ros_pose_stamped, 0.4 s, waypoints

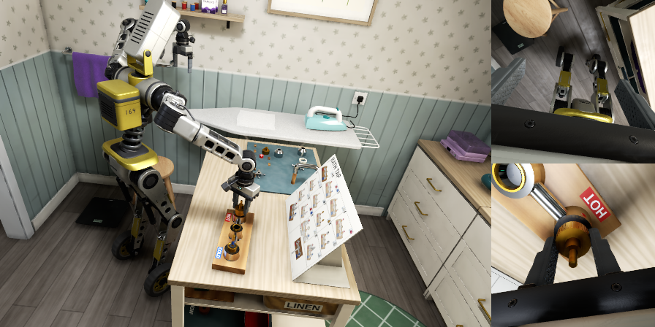R 31 -651 89, 0 0 -100, -11 99 0, 39. L 378 143 358, 0 0 -100, 0 -100 0, 110. Base. Camera -678 -1207 852, 66 52 -53, 67 -73 11
right_pose: {position: {x: 0.0313, y: -0.6511, z: 0.0887}, orientation: {x: -0.056, y: 0.998, z: 0.001, w: 0.001}}
right_gripper: {position: 0.0385}
left_pose: {position: {x: 0.3781, y: 0.1428, z: 0.3577}, orientation: {x: 1.000, y: 0.000, z: 0.000, w: 0.000}}
left_gripper: {position: 0.1100}
base: {forward: 0.0000, left: 0.0000, turn_left: 0.000}

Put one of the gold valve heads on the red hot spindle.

right_pose: {position: {x: 0.0313, y: -0.6520, z: 0.0887}, orientation: {x: 0.232, y: 0.973, z: 0.000, w: -0.001}}
right_gripper: {position: 0.0535}
left_pose: {position: {x: 0.3779, y: 0.1426, z: 0.3579}, orientation: {x: 1.000, y: 0.000, z: 0.000, w: 0.000}}
